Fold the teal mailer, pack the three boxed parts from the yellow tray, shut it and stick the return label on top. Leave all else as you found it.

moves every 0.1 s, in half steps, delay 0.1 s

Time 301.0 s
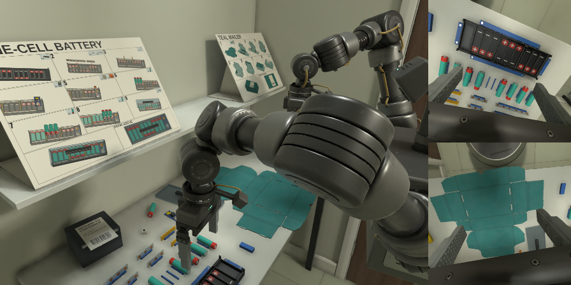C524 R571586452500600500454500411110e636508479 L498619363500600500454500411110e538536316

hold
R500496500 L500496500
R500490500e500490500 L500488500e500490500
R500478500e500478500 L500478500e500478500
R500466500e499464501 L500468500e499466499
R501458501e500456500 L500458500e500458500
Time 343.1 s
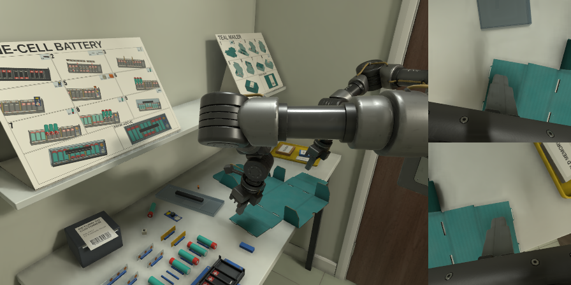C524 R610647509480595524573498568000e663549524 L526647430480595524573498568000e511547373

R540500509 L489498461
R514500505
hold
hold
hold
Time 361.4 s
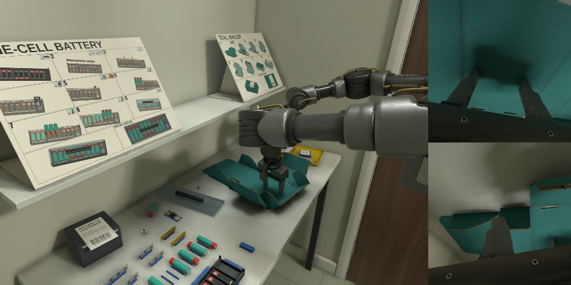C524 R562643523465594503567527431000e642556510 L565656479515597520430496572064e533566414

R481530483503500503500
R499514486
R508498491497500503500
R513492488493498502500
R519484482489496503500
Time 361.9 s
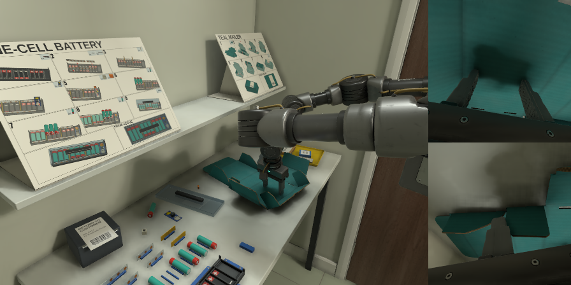C524 R557648521461592505566532432000e640560507 L565656479515597520430496572064e533566414

R526478475488496505500
R531478469483494507500e553488545
R536480463482494508500e556490545
R543488458481492507500
R544496456482494505500
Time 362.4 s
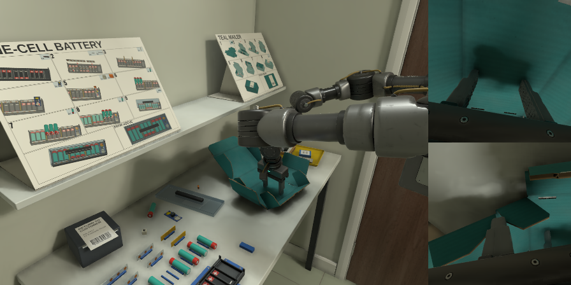C524 R562641516455589495566530431000e651557517 L565656479515597520430496572064e533566414

R544506459
R540514464491498498500
R534520468494498495500
R527522476
R515522486
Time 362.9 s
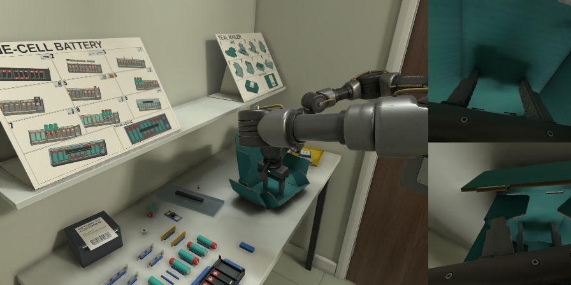C524 R572640506453587487567526431000e662559523 L565656479515597520430496572064e533566414

R507520495
hold
R501516501
hold
hold
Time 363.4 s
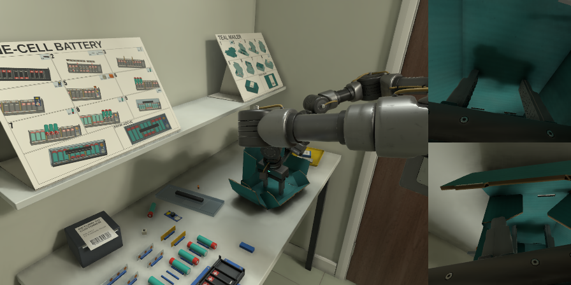C524 R574642504453587486567526431000e664560523 L565656479515597520430495572064e533566414

L501484493501500501500
L503438484500500500513
L500404473504500501500
L495402452509502505500
L484430424515502508500e442456421
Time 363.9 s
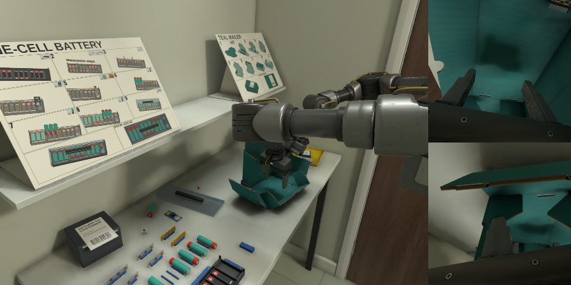C524 R574642504453587485568525431000e664560523 L566643475514597521430495571077e529560411

L475460402520502507500
L460484395524502503500
L451496405527504497500
L456518439522504493500
L468534476514504494500
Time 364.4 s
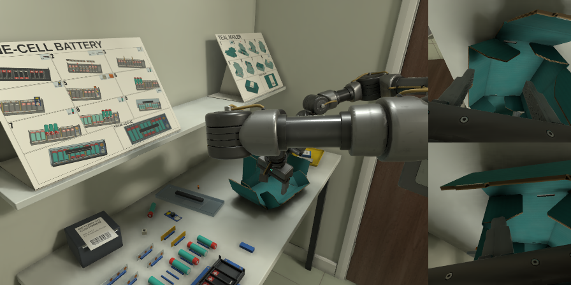C524 R574642504453587486568525431000e664561523 L557635452512591540432479570077e513557381

L475532504504502496500
L477514520498500496500
L473504527494500495500
L469502529493500493500
R501514501 L466506532493500493500
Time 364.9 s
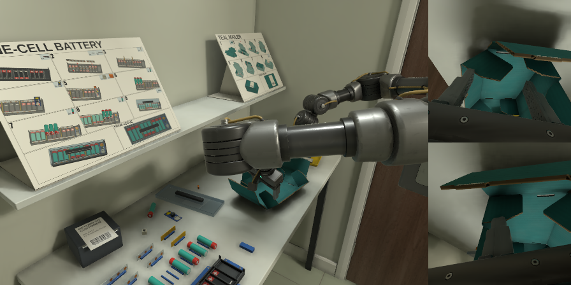C524 R574642505453587486567525431000e664561523 L551639454517590541432481571077e512561372

L468510533493500493500
L470518527493500493500
L472524523491500492500
L477532517488498492500
L484536512488500492500
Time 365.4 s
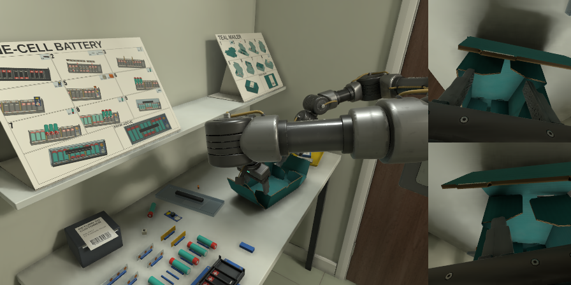C524 R574642505453587486567525431000e664561523 L544640460525590535431492572077e513560378

L492540503488500492500
L496542499490500493500
L500540494491500498500
hold
hold
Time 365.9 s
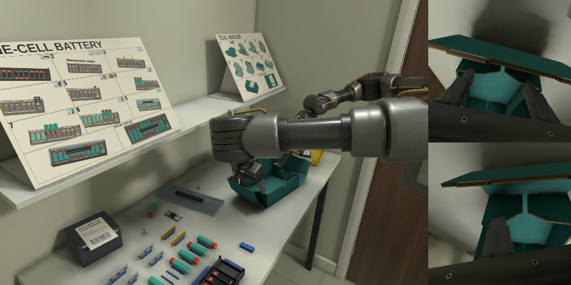C524 R574642505453587486567526431000e664561523 L543642462532590529430502572076e515560384

R503508503
R514476505503496497500
R525444509510488498540e521444519
R529432507528468496540e506422514 Le504510504
R533448502542450489540
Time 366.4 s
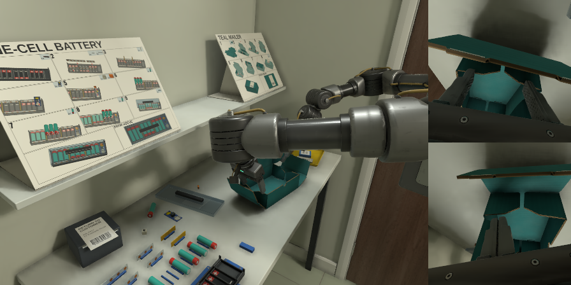C524 R578635505454588488571529436008e666556525 L543642462532590529430502572076e515561384

R531462498550440486535
R531468501553438486500
R536474514556436486500
R540484528553438486500
R545496543553438486500e503456497
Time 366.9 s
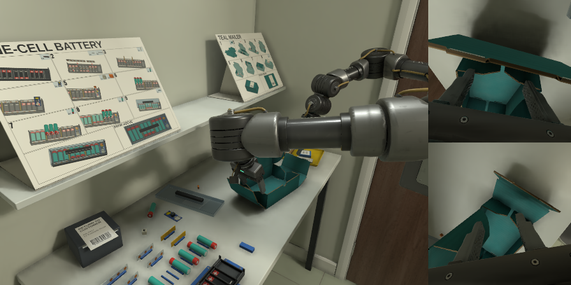C524 R587625506465593509594535496050e662538524 L543642462532590529430502572076e515560384

R547504553553438486500e510466501
R549508560553438486500e517474505
R549512560552440487500
R541530553548446489500
R528550538539456489500
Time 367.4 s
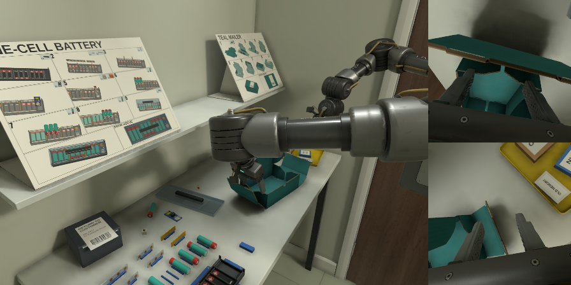C524 R600626519464588533582512556050e666530525 L543642462532590529430502572076e515560384

R503556511522474493500
R482550490
R479532487503498500500
hold
R496504499
